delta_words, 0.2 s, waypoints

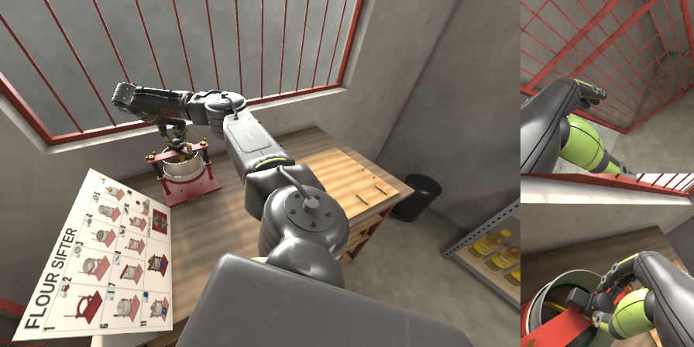R -317 391 618, -1 100 1, 48 0 87, 19, tips 15 29 125, 24 63 125, 5 63 125, -10 42 56, -22 42 51. L -441 225 -302, -1 100 0, 99 1 -14, 96, tips 15 12 123, 21 -106 124, 4 -106 125, -13 -107 122, -28 -104 102. Base. Head -72 42. Camera 641, 0 67 74, 100 0 0

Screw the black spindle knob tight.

R right 1 up 1 cw 12 close 14t500504499i499498499m500499500r500500500l501500500 L right 0 B500500500 E501500
